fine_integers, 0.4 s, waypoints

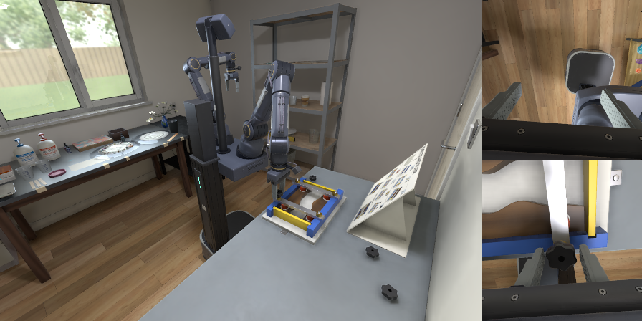R -94 -512 98, 0 0 -100, -99 -16 0, 48. L 310 319 415, 0 0 -100, 0 -100 0, 110. Base. Camera -689 -1040 653, 54 71 -44, 78 -63 -6
-9434,-51202,9796,23929,-20295,17,4772,30984,31870,41454,31412,-1,-22,11000,0,0,0

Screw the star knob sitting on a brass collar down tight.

-9375,-51151,9766,30382,-7922,14,4772,30952,31869,41463,31403,-3,-15,11000,-25,14,6
